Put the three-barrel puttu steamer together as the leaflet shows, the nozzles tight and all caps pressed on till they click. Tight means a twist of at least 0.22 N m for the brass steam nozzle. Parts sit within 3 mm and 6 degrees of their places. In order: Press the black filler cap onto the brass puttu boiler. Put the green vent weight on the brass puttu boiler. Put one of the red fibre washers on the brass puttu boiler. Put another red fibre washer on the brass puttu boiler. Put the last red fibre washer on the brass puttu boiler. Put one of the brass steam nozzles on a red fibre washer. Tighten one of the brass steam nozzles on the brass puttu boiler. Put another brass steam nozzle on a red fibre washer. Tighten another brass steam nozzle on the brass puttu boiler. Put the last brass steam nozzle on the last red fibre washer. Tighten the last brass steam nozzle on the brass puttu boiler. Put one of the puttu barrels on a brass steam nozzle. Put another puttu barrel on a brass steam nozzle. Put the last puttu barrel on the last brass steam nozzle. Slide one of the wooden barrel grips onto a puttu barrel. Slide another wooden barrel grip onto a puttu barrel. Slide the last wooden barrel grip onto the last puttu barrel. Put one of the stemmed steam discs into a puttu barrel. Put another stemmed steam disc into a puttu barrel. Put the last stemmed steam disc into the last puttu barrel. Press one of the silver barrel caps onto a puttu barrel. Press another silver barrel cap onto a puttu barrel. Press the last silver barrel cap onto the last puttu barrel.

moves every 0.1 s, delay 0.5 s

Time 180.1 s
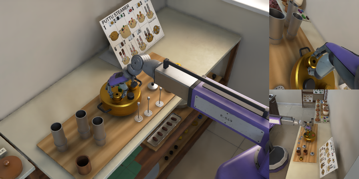C546 R479758492500600499407501536035t515522621i524572623m506572623r492528567l483531557e525706470

R501498499501561499500t500509498m500491498r500501498
R501498499501561499500t500508498i499493499m500493498
R501498499500561499500t500505499i499495499m500494498
R501498499500560499500t500503499i499496499m500496499
R501498499500561499500r500501500l501500503
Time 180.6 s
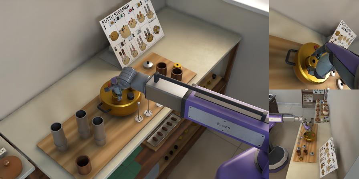C546 R479758492499600499483501598035t516522622i524572623m506572623r492528565l483531557e510706453

R501498499500555499500t500506499m500495499
R501498499499545499500t500511498i499493499m500493498
R501498499499531499500t500506499i499496500m500496499r500500499l500500501
R501497499499516499500t500501500i500499500m500499500l500500499
Rt500499500i500501500m500501500
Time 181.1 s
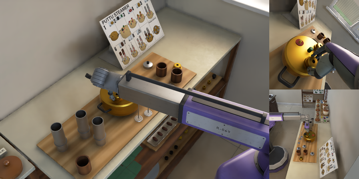C546 R479758492498600500575501566036t516521622i524572623m506572623r492529565l483531557e484706459

Rt500499500i500501500m500501500
Rt500499500i500501500m500501500
Rt500498500i500501500m500502500
Rt500495500i500505500m500505500
Rt500493500i500508500m500508500r500500505l500499505
